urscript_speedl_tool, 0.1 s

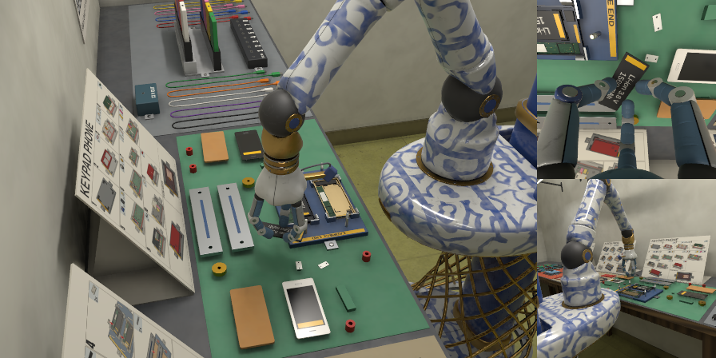R 16 696 737, -1 100 0, -29 0 -96, 27, tips 0 -23 147, 17 12 145, -17 12 146. Base. Camera 768, -1 62 79, 100 1 0

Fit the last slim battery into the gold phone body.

speedl(in_tool([0.048, -0.238, -0.004, 0.00, 0.04, 1.32]), a=5)
rq_move(233)
set_thumb([0.000, 0.000, 0.000])
set_index([0.000, 0.000, 0.000])
set_middle([0.000, 0.000, 0.000])
set_base([0.000, 0.000, 0.00])
